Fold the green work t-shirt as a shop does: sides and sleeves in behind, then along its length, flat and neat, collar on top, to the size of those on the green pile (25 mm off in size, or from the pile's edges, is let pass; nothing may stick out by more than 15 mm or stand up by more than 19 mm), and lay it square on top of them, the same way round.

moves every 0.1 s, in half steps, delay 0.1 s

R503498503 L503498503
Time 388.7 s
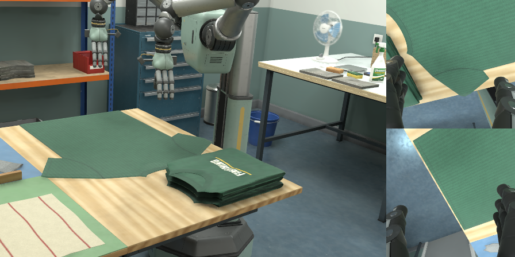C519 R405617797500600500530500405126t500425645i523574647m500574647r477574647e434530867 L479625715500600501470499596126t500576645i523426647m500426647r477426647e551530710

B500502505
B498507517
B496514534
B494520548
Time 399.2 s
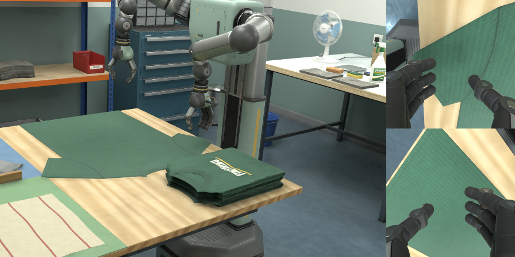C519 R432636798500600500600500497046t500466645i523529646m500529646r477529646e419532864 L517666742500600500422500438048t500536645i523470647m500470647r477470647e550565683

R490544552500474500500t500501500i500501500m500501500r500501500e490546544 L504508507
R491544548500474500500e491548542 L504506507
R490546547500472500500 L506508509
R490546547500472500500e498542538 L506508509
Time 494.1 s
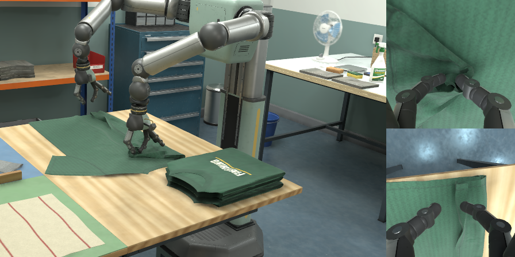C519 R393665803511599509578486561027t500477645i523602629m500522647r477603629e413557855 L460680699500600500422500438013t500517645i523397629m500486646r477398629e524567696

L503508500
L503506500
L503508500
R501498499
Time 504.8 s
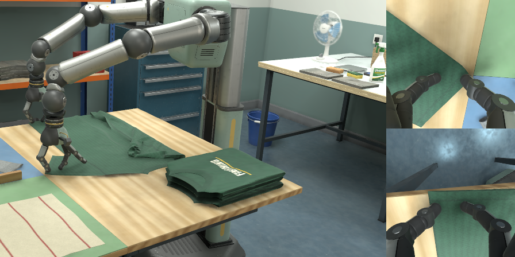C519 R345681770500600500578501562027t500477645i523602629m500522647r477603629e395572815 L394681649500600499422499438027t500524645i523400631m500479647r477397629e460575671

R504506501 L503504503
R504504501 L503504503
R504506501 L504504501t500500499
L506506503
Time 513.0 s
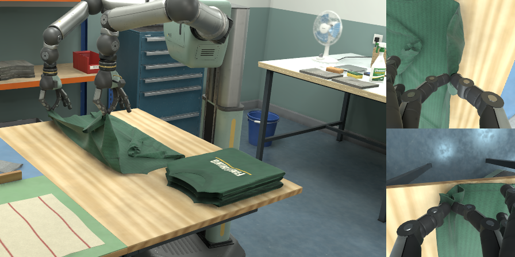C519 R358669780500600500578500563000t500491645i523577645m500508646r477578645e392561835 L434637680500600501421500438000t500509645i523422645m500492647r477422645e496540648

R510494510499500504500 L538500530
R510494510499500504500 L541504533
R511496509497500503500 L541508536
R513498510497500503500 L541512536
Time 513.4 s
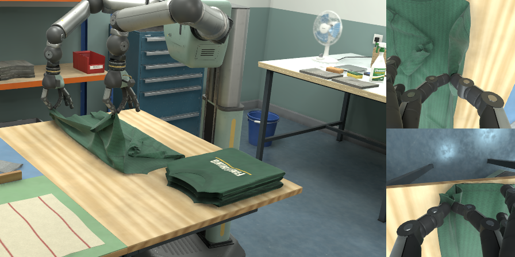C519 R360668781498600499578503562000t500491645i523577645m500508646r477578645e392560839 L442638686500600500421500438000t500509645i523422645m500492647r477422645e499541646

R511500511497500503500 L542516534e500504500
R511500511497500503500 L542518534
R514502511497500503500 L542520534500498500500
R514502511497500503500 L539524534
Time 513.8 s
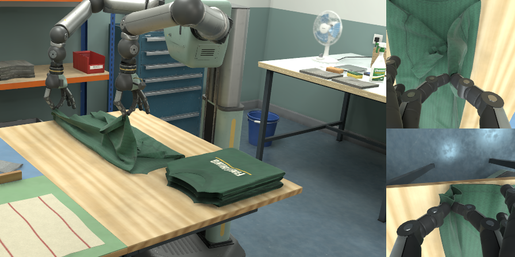C519 R362669783495600497578506562000t500491645i523577645m500508646r477578645e393560844 L451641694500600500422500438000t500509645i523422645m500492647r477422645e500542646

R514504511497500503500 L537526531
R513506510497500503500 L537530528
R513508510497500503500 L534532526
R513508510499500504500 L531534526
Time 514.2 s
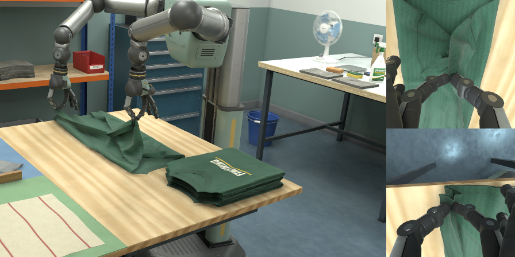C519 R364670785493600495578509562000t500491645i523577645m500508646r477578645e393560848 L459648700500600501422500437000t500509645i523422645m500492647r477422645e499546645

R513508510499500504500 L531538526
R510508510497500503500 L528540523e475518508
R511508509497500503500 L525540520499500499500e473522507
R510508507 L524540518e479532504
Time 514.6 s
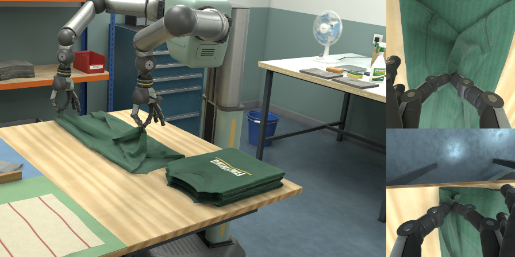C519 R366672787491599493578512562000t500491645i523577645m500508646r477578645e394561852 L465657705500600500422500438000t500509645i523422645m500492647r477422645e494550646

R510510507499500501500 L520538514e484532504
R508508506 L517532511e483522506
R506506506499500501500 L511522509e492518503
Re500500497 L507514504e496512501
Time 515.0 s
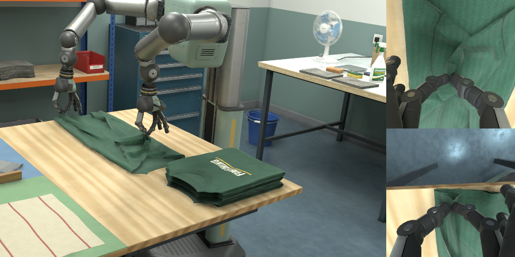C519 R368674788490599492578513562000t500491645i523577645m500508646r477578645e395563854 L469664708501600500422501437000t500509645i523422645m500492647r477422645e490556647

R504502501 L504508501
hold
L503500500499500501500
R501498501
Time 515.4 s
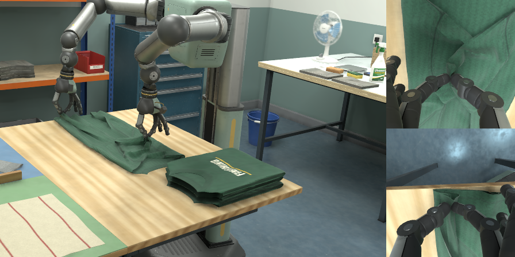C519 R368675789489599492578514562000t500491645i523577645m500508646r477578645e395562854 L469666708500600500422500437000t500509645i523422645m500492647r477422645e490558647

hold
hold
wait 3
R504500501 L504504504
R506502503 L507510507
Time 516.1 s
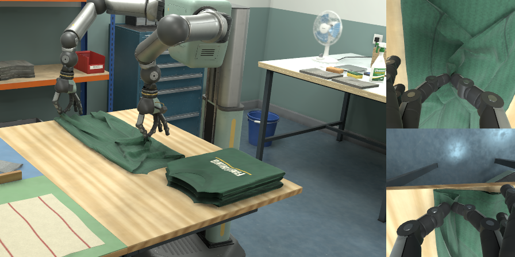C519 R368675789489599492578514562000t500491645i523577645m500508646r477578645e395562854 L469666708500600500422500437000t500509645i523422645m500492647r477422645e489558647

R506504503 L510516507
R506506506 L510522507
R507506504 L510524507e504538499
R507506504501500499500 L510522507e508542497
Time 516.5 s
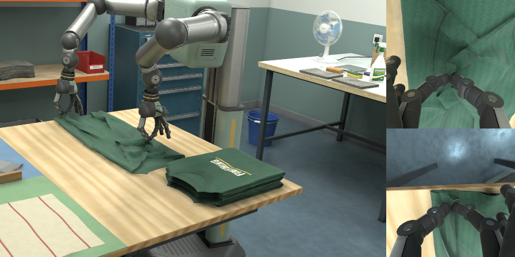C519 R369676789489599492578513562000t500491645i523577645m500508646r477578645e395563854 L471670710500600500422500437000t500509645i523422645m500492646r477422645e488561648

R507506504 L508522506499500504500e500528503
R507506504 L508522506496502507500e490522507
R507504504 L508520506496500504500
R504502504 L506514503496500504500
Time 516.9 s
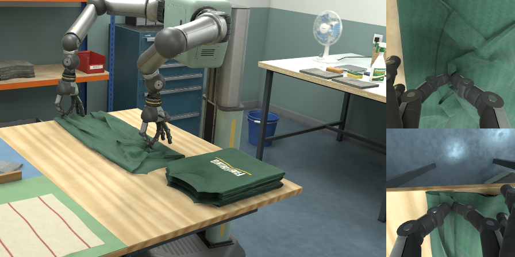C519 R370678790490599492578512562000t500491645i523577645m500508646r477578645e395564854 L472675711497600498422497438000t500509645i523422645m500492646r477422645e488568648

L504508501
hold
R503498500
hold
hold
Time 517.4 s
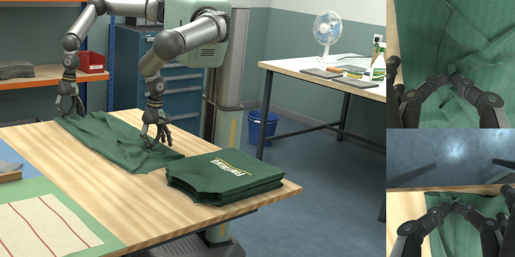C519 R371678790490599492578512562000t500491645i523577645m500508646r477578645e395564855 L473677711496600497422495438000t500509645i523422645m500492646r477422645e487571649

hold
hold
R500498500
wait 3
Rt500514493i500503499m500480489r500502499 Lt500485493i500498499m500522489r500498499
Rt500503497i500512494m500493495r500511494 Lt500497497i500488494m500508495r500488494
Rt500491500i500515492m500508500r500518490 Lt500510499i500481488m500492499r500482490
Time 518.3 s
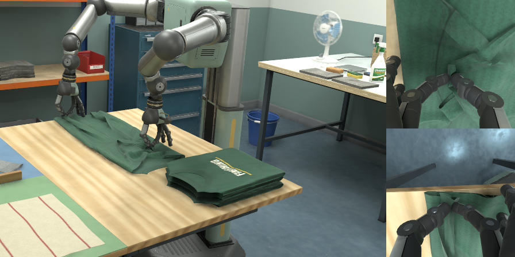C519 R371678790490599492578512562000t500491645i523578645m500508646r477578645e395564855 L473677711496600497422495438000t500509645i523422645m500492647r477422645e487570649

Rt500486500i500518489m500513500r500518489 Lt500514500i500484490m500486500r500483490
Rt500485500i500516489m500515501r500513491 Lt500516500i500487491m500484501r500487491
Rt500490500m500510501r500510492 Lt500510500i500490492m500490501r500491493
Rt500496500i500506495m500504500r500506495 Lt500504500
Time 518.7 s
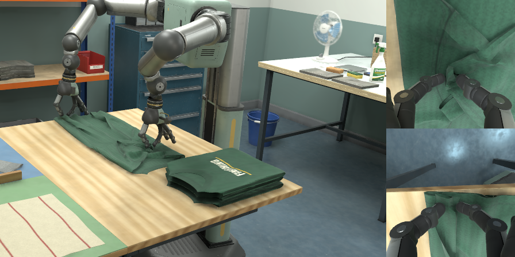C519 R371678790490599492578512562020t500481645i523597634m500518646r477596634e395564855 L473677711496600497422495438020t500519645i523404634m500481646r477403634e487570649

Lr500496497
Rm500499500
hold
L501498501
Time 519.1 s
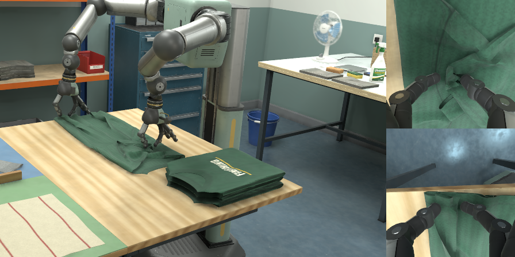C519 R371678790490599492578512562028t500477645i523602629m500522646r477602630e395564855 L473677711496600497422495438029t500524645i523397629m500478646r477398630e487570649

R504496501501500499500 L503496503
R506494503 L504492504501500499500
R506490503501500499500 L506490503
R507486504501500496500 L506488503501500499500
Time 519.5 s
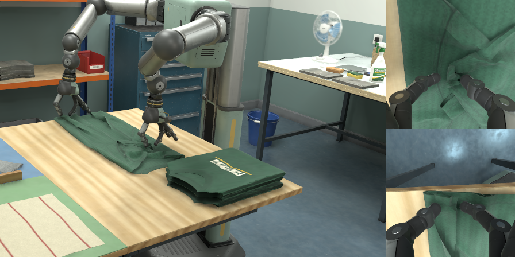C519 R371678791491599493578511562027t500477645i523603629m500521646r477602629e395564854 L473676712496600497422495438029t500524645i523397629m500478646r477397629e486570649

R508484506503500494500 L504484501501500499500
R507484504504500496500 L501482501501500499500
R508482503503500497500 L500482500
R508480503503500497500 L499482499501498499500
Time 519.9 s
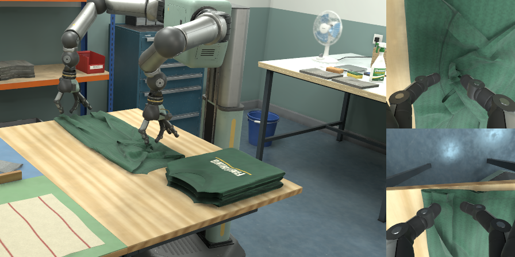C519 R372674791494600495578507562027t500477645i523603629m500521646r477602629e395562854 L473673712498600498422497438029t500524645i523397629m500477646r477397629e487568648

R507478501504500496500 L497482497
R507474501504500496500 L496480496501500499500
R507474501503500497500 L494478494
R508474500503500497500 L492476494501500499500
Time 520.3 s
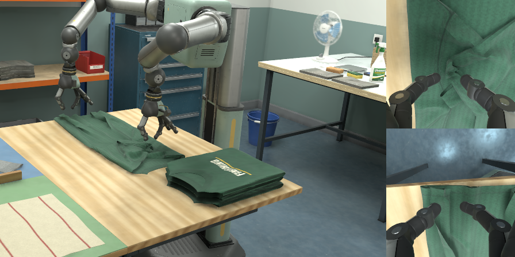C519 R374670792497600498578504562027t500477645i523603629m500521646r477602629e395560854 L472669711498600499422498437029t500524645i523397629m500477646r477397629e489565648

R507472499501500496500 L492476494503500497500
R504474499501500496500 L490480493
R503482500503500497500 L494486494
R503490500 L497490497
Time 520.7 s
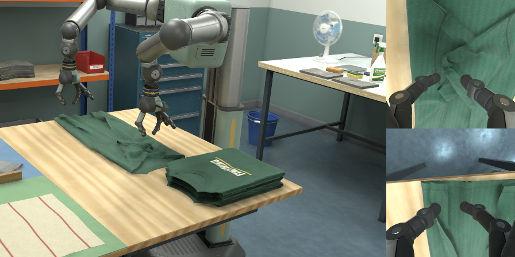C519 R375664792500600499578501562027t500477645i523603629m500521646r477602629e395557854 L470664709500600500422500437029t500524645i523397629m500477646r477397629e491561646

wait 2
R501498501
hold
L500500500500502500500t500502500m500499500
L500500500500506500500
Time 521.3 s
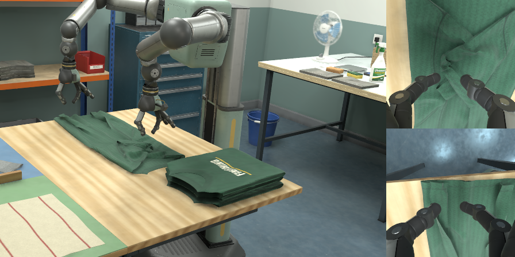C519 R375664792500600500578500562027t500477645i523603629m500521646r477602629e395556853 L470664709500600500422500437029t500524645i523397629m500477646r477397629e492560646

L500498500500510500500
L499498501500516500500
L499500501500524500500
L499502501500528500500e489494506
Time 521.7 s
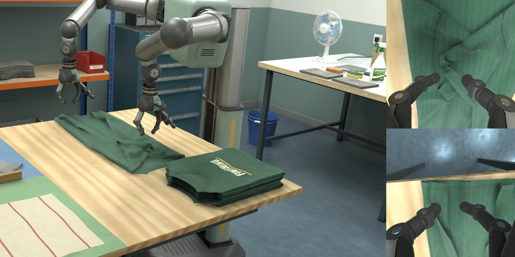C519 R375664791500600500578500562027t500477645i523603629m500521646r477602629e395556853 L469664709500600500417500444031t500525645i523397629m500477646r477397629e492560646

L497502503500532500500
L497502503500532500500
L499504501500532500500
L499504501500534500500
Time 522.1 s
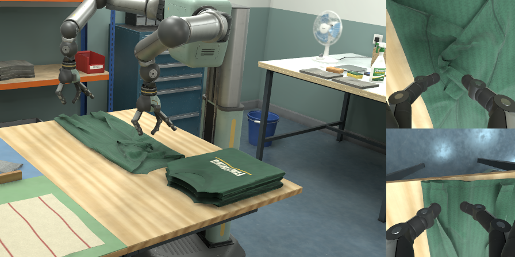C519 R375664792500600500578500562027t500477645i523603629m500521646r477602629e395556853 L468664709500600500406501465031t500525645i523397629m500477646r477397629e490560647

L499506504500534500500
L499506504500532500500
L500508503499534501500
L499508501499534501500
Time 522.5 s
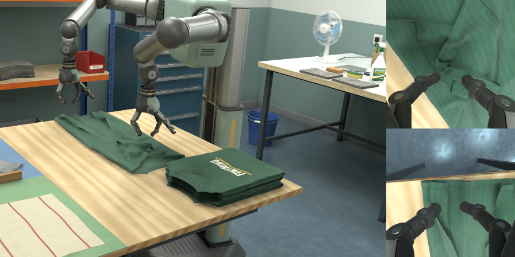C519 R375664792500600500578500562027t500477645i523603629m500521646r477602629e395556853 L468666710501600500401501489031t500525645i523397629m500477646r477397629e489561648

L499508501500532500500
L500508503500532500500
L501510504500532500500
L500510503500532500500e489502503
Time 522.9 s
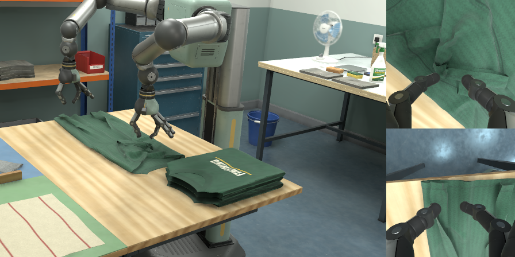C519 R375664792500600500578500562027t500477645i523603629m500521646r477602629e395556853 L467668710500600500401500515031t500525645i523397629m500477646r477397629e487562648

L500514503500528500500e487500504
L499518504500522500500e490510504
L501522504500520500500e493516501
L501524504500520500500
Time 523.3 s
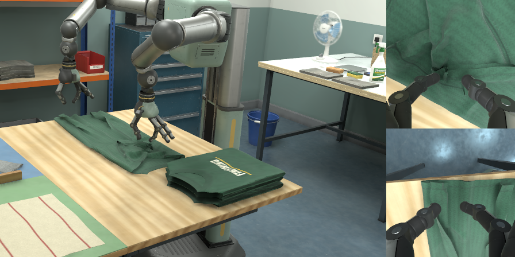C519 R375664792500600500578500562027t500477645i523603629m500521646r477602629e395556853 L467671711501600499407501536031t500525645i523397629m500477646r477397629e485563649

R503498500 L503526503500520500500
L503522503500516500500
L503518503500512500500
L503512503500508500500
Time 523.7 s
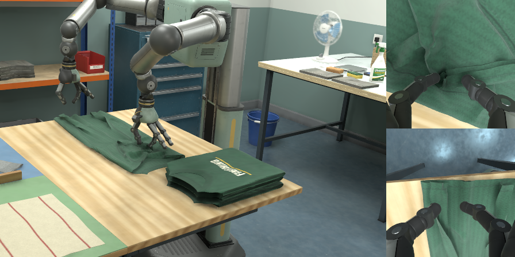C519 R375664792500600500578500562027t500477645i523603629m500521646r477602629e395556853 L467677711501600499413501549031t500525645i523397629m500477646r477397629e484567650

L503506503
hold
hold
hold
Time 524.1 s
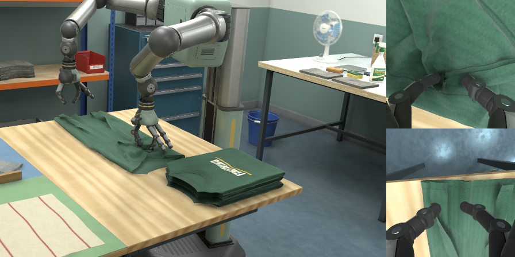C519 R375664791500600500578500562027t500477645i523603629m500521646r477602629e395556853 L467679712501600499414501552031t500525645i523397629m500477646r477397629e483568651

hold
L501500499
L501504499
L503508500
L501508501
L501506501t500499500
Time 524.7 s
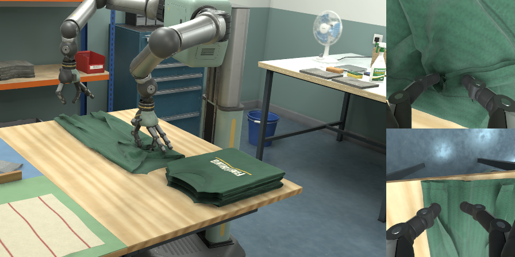C519 R375664792500600500578500562027t500477645i523603629m500521646r477602629e395556853 L467680712501600500414501552031t500526645i523397629m500477646r477397629e483569651

L503506500
Lt500500501
L503506500500502500500t500500501
hold
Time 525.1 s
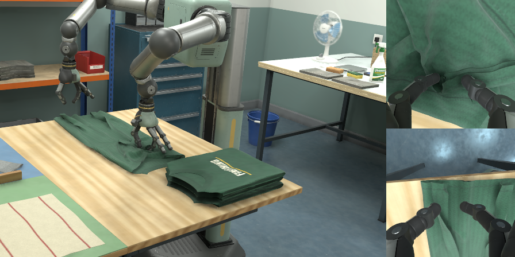C519 R375664792500600500578500562027t500477645i523603629m500521646r477602629e395556853 L467680712500600500415500552031t500525645i523397629m500477646r477397629e483569651

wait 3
Lt500501501
L506508500
Lm500500501
Lt500502501
hold
hold
L504506499
L503502500t500502501
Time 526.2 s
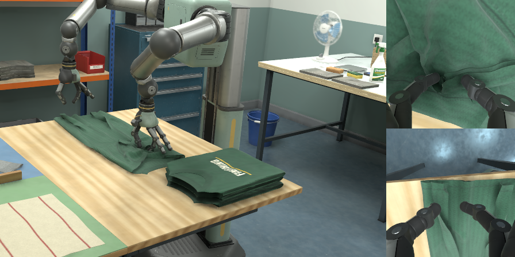C519 R375664792500600500578500562027t500477645i523603629m500521646r477602629e395556853 L467680712499600500415500552031t500525645i523397629m500476647r477397629e484570650

L503494500499498499500
L501482501
L499472501500496497500m500500499
L497470503500496497500
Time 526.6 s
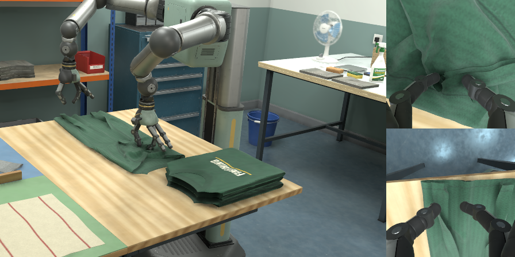C519 R375664791500600500578500562027t500477645i523603629m500521646r477602629e395556853 L467678712500600500414500551032t500526646i523397629m500476647r477397629e484569651

L494472503500496500500t500499500
L489482506500492500500t500499499
L482492507500488500500
L466498514500486500500
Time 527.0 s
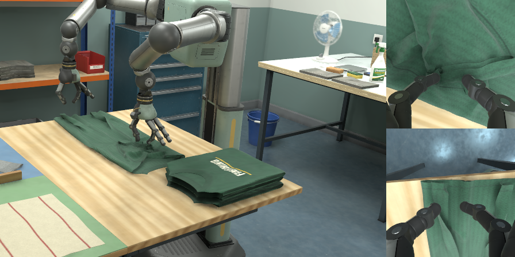C519 R375664792500600500578500562027t500477645i523603629m500521646r477602629e395556853 L465673712501600500412501547031t500526645i523397629m500477646r477397629e483565651

L455500520500484500500
L452500522500484500500
L453498521500484500500
L463500514500486500500
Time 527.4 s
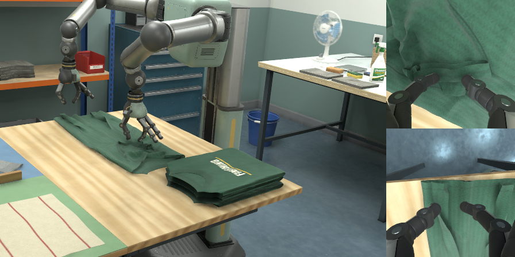C519 R375664792500600500578500562027t500477645i523603629m500521646r477602629e395556853 L454673716501600500407501536031t500525645i523397629m500477646r477397629e476565655

L476502510500488500500
L484508504499492501500
L490516501499494501500
L494522500
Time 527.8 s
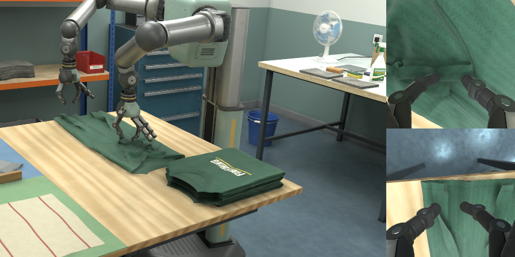C519 R375664792500600500578500562027t500477645i523603629m500521646r477602629e395556853 L449675718501600499404501528031t500525645i523397629m500477646r477397629e472566659

L497524500500498500500
L500518500
L501512501501498501500
hold
